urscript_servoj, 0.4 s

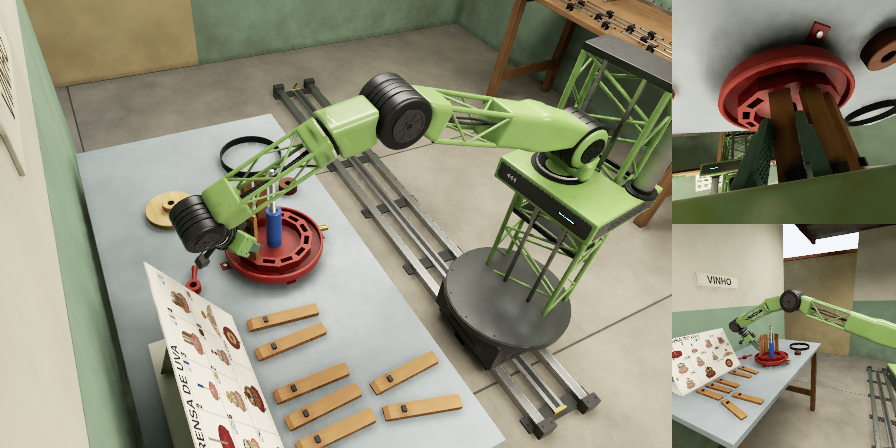R joints 7 66 50 -18 98 153, 998 -188 900, -57 -24 -79, 39 -92 0, 29. Torso joints 638. Base. Camera 1349 596 1819, -44 -57 -70, -83 56 7
servoj([0.1206, 1.1584, 0.8714, -0.3155, 1.7047, 2.6737])
rq_move(185)
set_torso([0.638])
set_base([0.000, 0.000, 0.0000])

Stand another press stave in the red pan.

servoj([0.1206, 1.1589, 0.8723, -0.3154, 1.7032, 2.6742])
rq_move(148)
